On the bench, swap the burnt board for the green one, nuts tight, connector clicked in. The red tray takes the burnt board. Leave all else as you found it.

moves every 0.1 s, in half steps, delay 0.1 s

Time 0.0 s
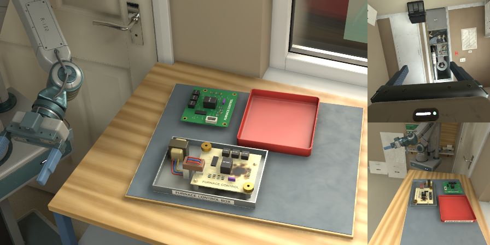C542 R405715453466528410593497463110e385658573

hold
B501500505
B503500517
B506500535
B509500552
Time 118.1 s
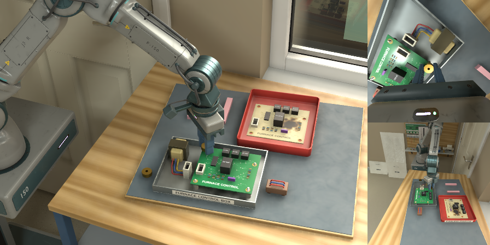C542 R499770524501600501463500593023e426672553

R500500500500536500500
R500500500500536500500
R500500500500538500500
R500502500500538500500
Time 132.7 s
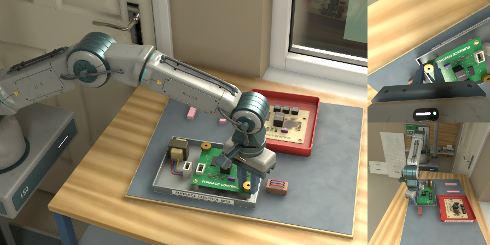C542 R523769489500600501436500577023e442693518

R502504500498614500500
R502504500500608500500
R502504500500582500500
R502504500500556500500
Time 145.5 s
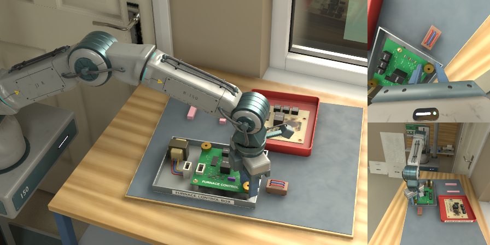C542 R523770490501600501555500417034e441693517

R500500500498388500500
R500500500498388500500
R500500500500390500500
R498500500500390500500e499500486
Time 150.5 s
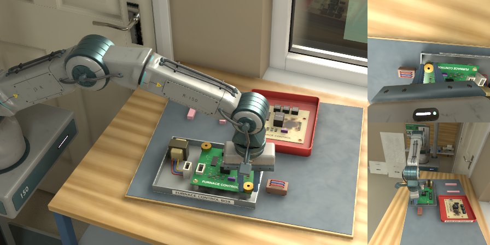C542 R523770490501600501403500524022e441693515

R501502498500542500500
R500502498500538500500
R500502498500536500500
R500502498500536500500
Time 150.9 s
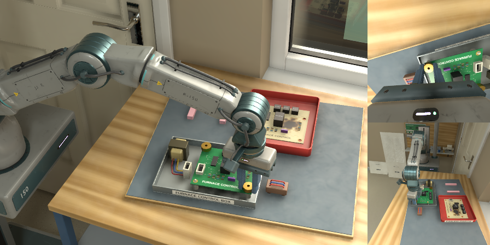C542 R523770490501600501413500550022e441693516

R500502498500538500500
R500502498500538500500
R500502498500538500500
R500502498500536500500
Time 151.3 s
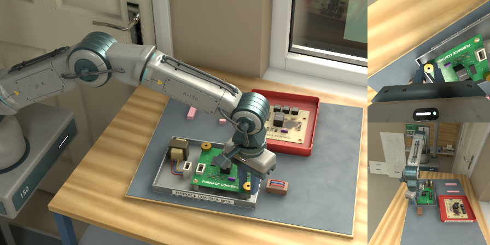C542 R523770490501600501429500571022e442693518

R500502498500528500500
R500502498500518500500
R500502498498514500500
R500500500500500500500
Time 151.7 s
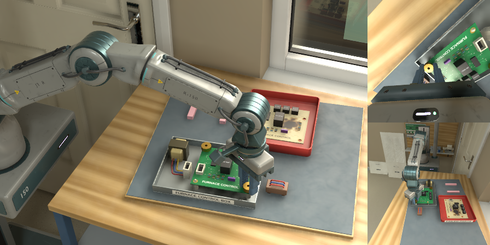C542 R523770490501600501441500581022e442693518

hold
hold
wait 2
R500500498500508500500
R500500498500518500500
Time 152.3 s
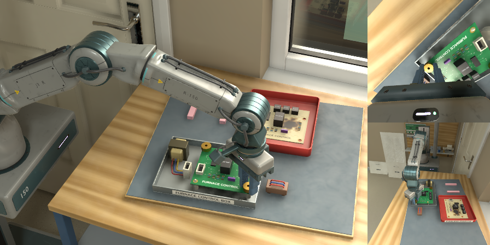C542 R523770490501600501440500580022e442693518

R500500498500518500500
hold
hold
R500500500500502500518
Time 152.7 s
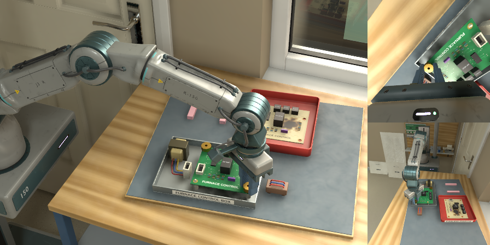C542 R523770490501600501447500584022e442693519

hold
hold
hold
hold
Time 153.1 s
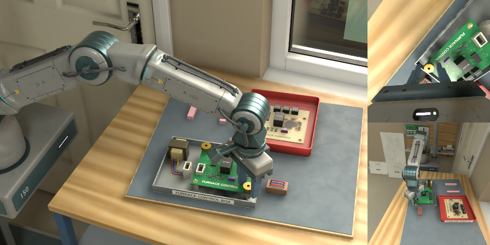C542 R523770490501600501447500585040e442693519

hold
R500484500
R502468500500492498500
R511462501499460494500
R519468503496428491500
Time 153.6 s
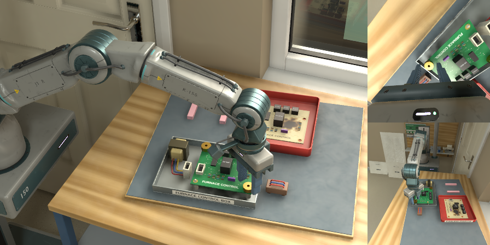C542 R524765490502600501439501579040e441691519

R526482504491406488500
R526492506489398488503
R526498506485394489500
R528498503483394490500
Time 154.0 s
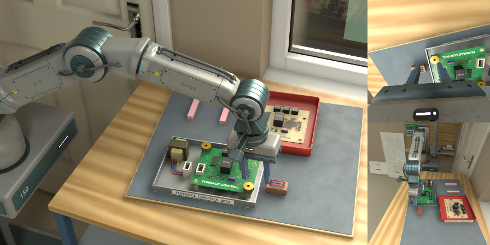C542 R529763491511599497403512521043e439689517

R528498505481396490500
R528500503479396491500
R528500503475396492500
R528500505473398492500
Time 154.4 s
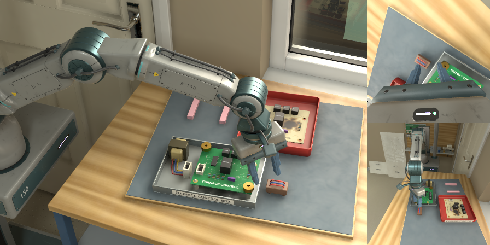C542 R535763492522597495416516448043e438689515

R528504505469398493500
R526512504469404493500
R519520503474426496500
R513524501483454498500
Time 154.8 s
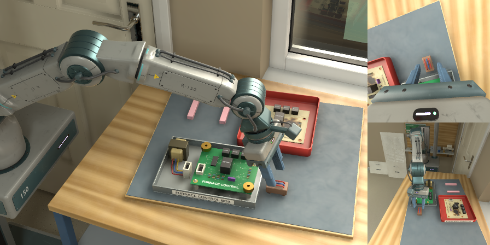C542 R540765493531595492465503406043e438689512

R507518502491478498500
hold
hold
hold
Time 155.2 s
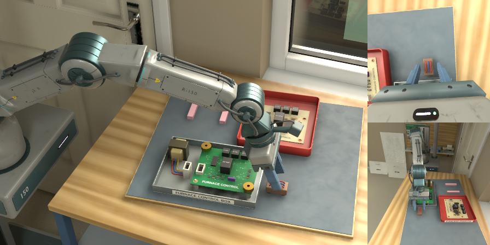C542 R541767493533594491475500403043e438689512

hold
R502508500500498500500
R504518501500496500500
R504528501
R502532501500498500500
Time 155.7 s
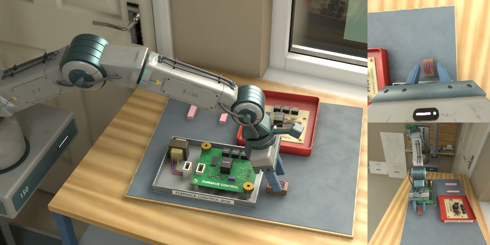C542 R542770493533594492476500403043e439691512

R502528500
R500520500
R500510500
hold
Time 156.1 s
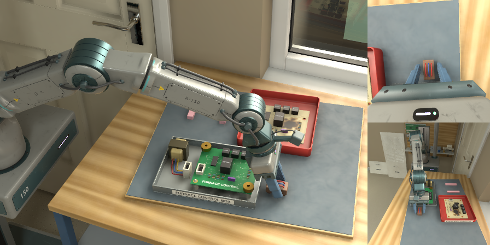C542 R542774493533594492477500403043e440693511

hold
R500500500500500500460
R500500500500500500460
R500500500500500500471
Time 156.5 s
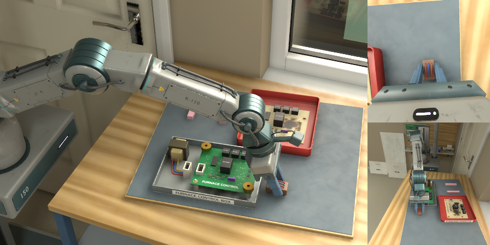C542 R542775493533594492477500403027e440693511

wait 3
R500486500
R498470500
R492448502
R483436504
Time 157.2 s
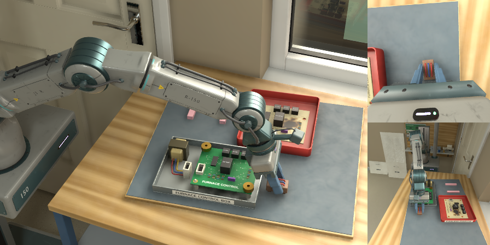C542 R542772493533594492477500403027e439692512

R456438513e456440499
R429452520e438422501
R409472525e428414510
R402488529
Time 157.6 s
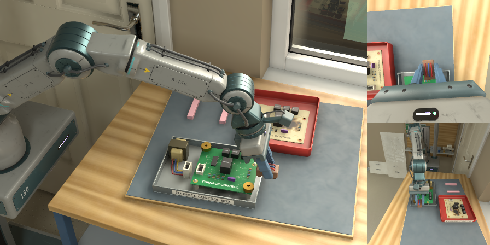C542 R534761496533594492477500403027e431680512

R399498531
R398500530502502501500
R398500530
R402500529
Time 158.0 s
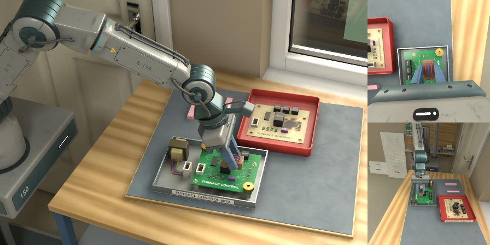C542 R511759502533594492476500403027e412662517

R412500528
R427504522
R452512514
R475518506
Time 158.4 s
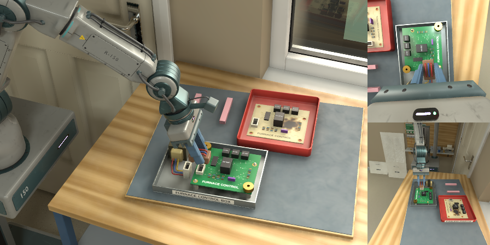C542 R494760507533594492476500403027e402655521

R490514502
hold
hold
hold
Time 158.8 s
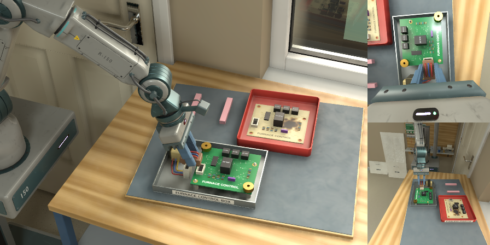C542 R492762508532594492476501403027e402655521

hold
R502508500
R504518501498502500500
R504522501
R502518501
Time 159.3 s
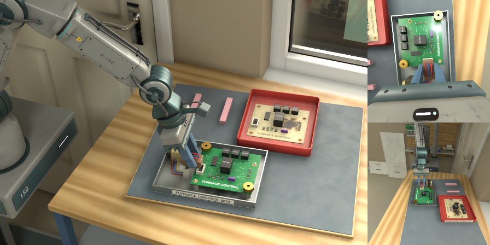C542 R492765508532594491475500403027e404656521

R500514500
R500512498
hold
hold
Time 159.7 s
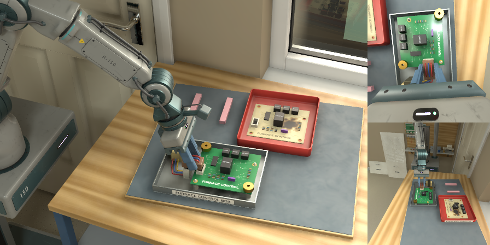C542 R492766508532594492475500403027e404657521

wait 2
R500508500
R500506500
R501504498
R501502498
R500502498
R497502497
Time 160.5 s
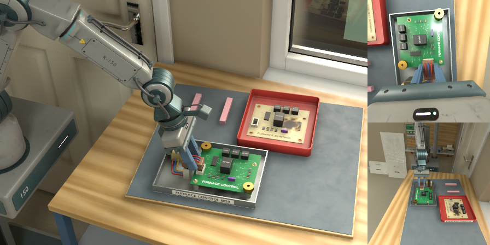C542 R492766508532594492475500403027e404657521

R498502499
R498504500
R499502502
R499502504
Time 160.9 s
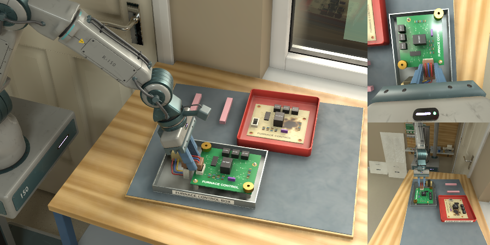C542 R492766508532594491475500403027e404656521

hold
R501504504
R503504503
R505504503
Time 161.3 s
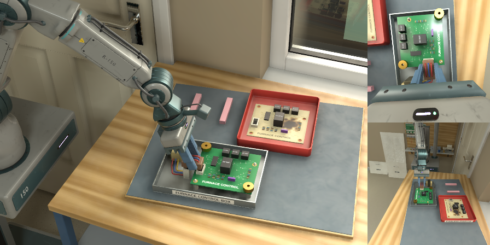C542 R492766508532594491475500403027e404657521

R504502499
R503502497
R505502497
R501502496
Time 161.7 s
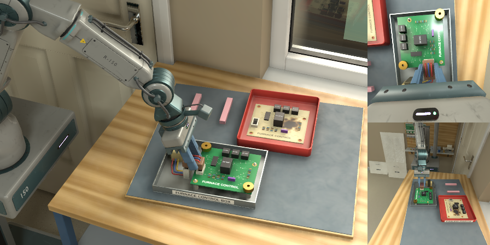C542 R493766508532594491475500403027e405657521

R498500499
R496502499
R498502500
R500504500
